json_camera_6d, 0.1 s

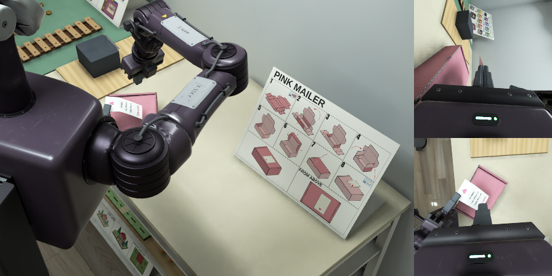R -196 -166 1596, -24 43 87, 77 -47 44, 0. L -291 -83 1643, 7 -71 70, 17 -69 -71, 0. Base. Camera 2090, 0 -69 -73
{"right": {"position": [-0.196, -0.166, 1.596], "rotation": [-0.596, -0.772, 0.219, 0.766, -0.466, 0.442], "gripper": 0.000}, "left": {"position": [-0.291, -0.083, 1.643], "rotation": [-0.983, -0.169, -0.070, 0.169, -0.687, -0.706], "gripper": 0.000}, "base": [0.000, 0.000, 0.000]}

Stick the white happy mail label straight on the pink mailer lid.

{"right": {"position": [-0.195, -0.166, 1.596], "rotation": [-0.597, -0.771, 0.220, 0.766, -0.467, 0.441], "gripper": 0.000}, "left": {"position": [-0.291, -0.083, 1.642], "rotation": [-0.983, -0.169, -0.070, 0.168, -0.687, -0.707], "gripper": 0.000}, "base": [0.002, -0.019, 0.030]}
